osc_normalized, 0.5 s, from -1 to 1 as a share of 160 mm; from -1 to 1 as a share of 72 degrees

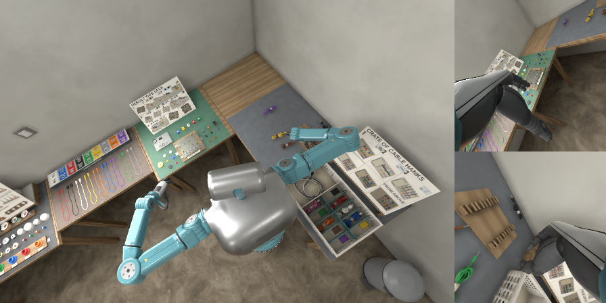R 175 -543 149, -36 1 -93, 6 -100 -3, 17, tips 15 25 124, 15 70 125, 7 43 74. L 348 345 308, 0 0 -100, -83 56 0, 96, tips 15 12 123, 21 -106 124, 4 -106 125. Base. Camera -141 0 1450, 41 -5 -91, -49 -85 -17

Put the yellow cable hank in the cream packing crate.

[0.752, 0.285, -0.102, 0.014, -0.033, 0.549, 0.64, 0.000, 0.000, 0.000, 0.000, 0.000, 0.000, 0.000, 0.000, 0.000, 0.000, 0.000, 0.000, 0.000, 0.000, 0.000, -1.00, 0.000, 0.000, 0.000, 0.000, 0.000, 0.000, 0.000, 0.000, 0.000, 0.000, 0.000, 0.000]
